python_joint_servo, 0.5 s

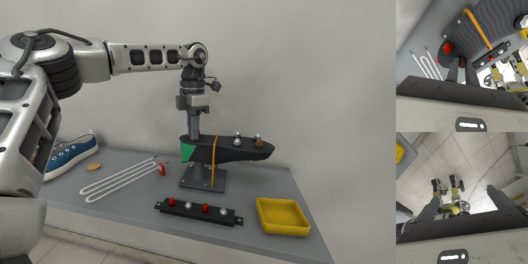R joints -1 142 37 91 -32 110 -149, 301 -268 343, 0 0 -100, 0 -100 0, 110. L joints 140 45 -135 78 -57 93 170, 478 339 172, 0 0 -100, -51 -86 0, 16. Torso joints 242. Base. Head 36 21. Camera 115 55 354, 75 55 -36, 59 -81 0
right.servo_j([-0.013, 2.479, 0.643, 1.590, -0.562, 1.921, -2.597])
right.gripper.move(0.110)
left.servo_j([2.443, 0.781, -2.350, 1.358, -0.996, 1.621, 2.965])
left.gripper.move(0.016)
torso.move(0.242)
base.move(0.000, 0.000, 0.000)
head.move(0.632, 0.366)

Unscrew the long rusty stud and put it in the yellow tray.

right.servo_j([-0.013, 2.479, 0.643, 1.592, -0.562, 1.919, -2.597])
left.servo_j([2.459, 0.771, -2.381, 1.361, -0.978, 1.605, 3.013])
left.gripper.move(0.027)
